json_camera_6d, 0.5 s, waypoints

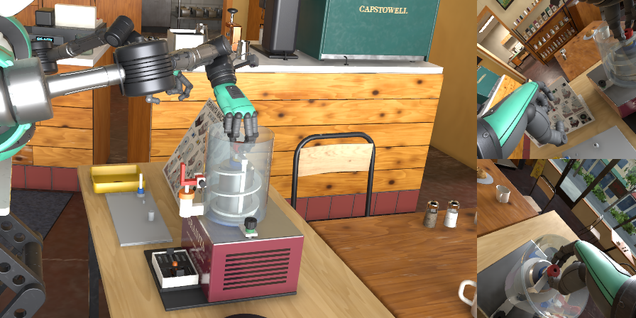R 2 -35 1357, -8 93 35, 58 33 -75, 26, tips 13 27 124, 24 68 125, 6 67 124, -10 40 61, -21 40 55. L -179 -144 1542, 4 92 39, -95 16 -28, 30, tips 16 -16 107, 16 -78 107, 6 -43 75, -10 -40 66, -21 -39 60. Base. Camera 790, 8 -93 -36
{"right": {"position": [0.002, -0.035, 1.357], "rotation": [0.811, -0.148, 0.565, 0.580, 0.329, -0.746], "gripper": 0.026, "thumb": [0.013, 0.027, 0.124], "index": [0.024, 0.068, 0.125], "middle": [0.006, 0.067, 0.124], "ring": [-0.010, 0.040, 0.061], "little": [-0.021, 0.040, 0.055]}, "left": {"position": [-0.179, -0.144, 1.542], "rotation": [0.315, 0.357, -0.879, -0.948, 0.158, -0.276], "gripper": 0.030, "thumb": [0.016, -0.016, 0.107], "index": [0.016, -0.078, 0.107], "middle": [0.006, -0.043, 0.075], "ring": [-0.010, -0.040, 0.066], "little": [-0.021, -0.039, 0.060]}, "base": [0.000, 0.000, 0.000]}

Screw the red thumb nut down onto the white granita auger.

{"right": {"position": [0.002, -0.034, 1.356], "rotation": [-0.139, -0.363, 0.921, 0.987, 0.029, 0.161], "gripper": 0.034, "thumb": [0.015, 0.023, 0.125], "index": [0.024, 0.071, 0.125], "middle": [0.006, 0.071, 0.125], "ring": [-0.010, 0.040, 0.064], "little": [-0.022, 0.040, 0.059]}, "left": {"position": [-0.180, -0.144, 1.542], "rotation": [0.315, 0.357, -0.879, -0.948, 0.158, -0.276], "gripper": 0.030, "thumb": [0.016, -0.016, 0.107], "index": [0.016, -0.078, 0.107], "middle": [0.007, -0.044, 0.074], "ring": [-0.010, -0.040, 0.066], "little": [-0.021, -0.039, 0.059]}, "base": [0.000, 0.000, 0.000]}
